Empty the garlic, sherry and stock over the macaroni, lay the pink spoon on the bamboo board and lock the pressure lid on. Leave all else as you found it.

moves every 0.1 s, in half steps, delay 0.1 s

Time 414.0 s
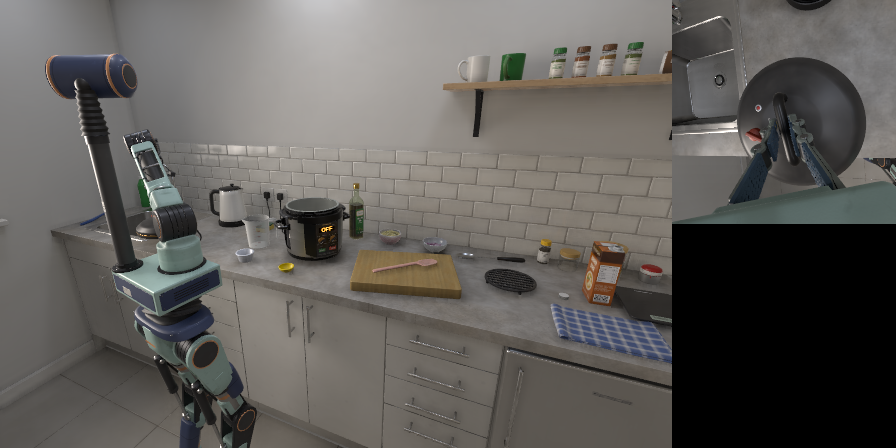C519 R287618659492594533594518472018e328530558

R523482499
R547470501500502500500
R575456506
R590452504500504500500
R596450503500504502500
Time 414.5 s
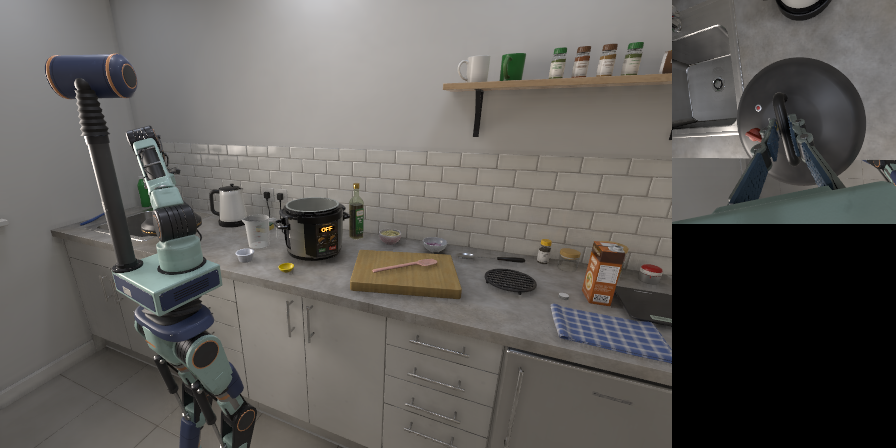C519 R298612661492594533594518471018e335523557

R594452496498504501500
R594454494498506500500
R595454493e534470480
R595454491500504500500e534470478
R596456487500506500500e538470479
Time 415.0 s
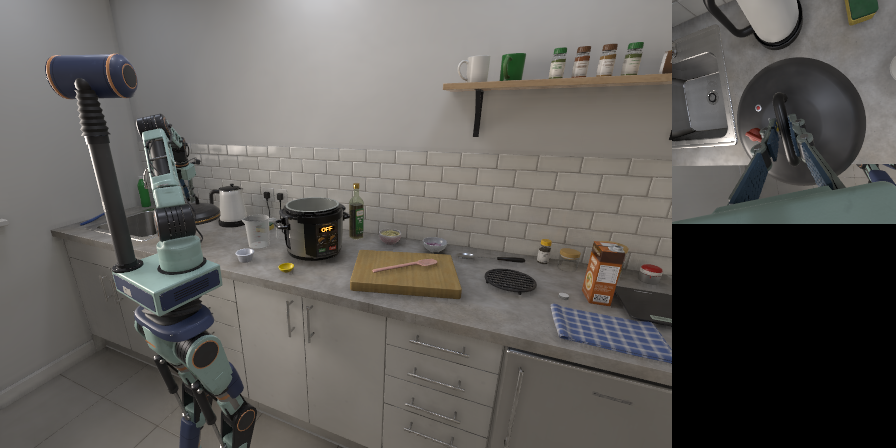C519 R327600660492594532593519468018e347514552

R597458483500506498500e541470475
R594456478500504498500
R593456476500504500500
R593456474500506500500
R592458469500506500500
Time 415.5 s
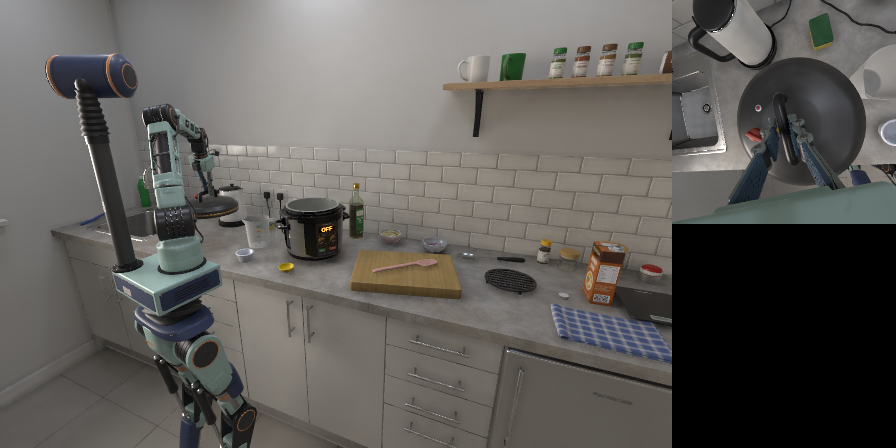C519 R353590654495594533591518463018e358507545

R591458465500506500500
R590458462
R588456460500506500500
R585456455500506500500
R582454452500506500500
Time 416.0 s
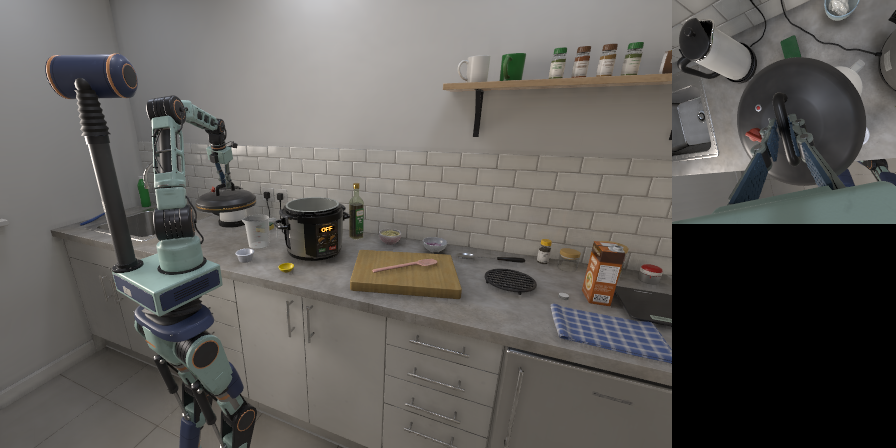C519 R375582645496594533590518460018e368501534

R580454450
R578454449500506500500
R563462454
R544470464502504500500
R523480481
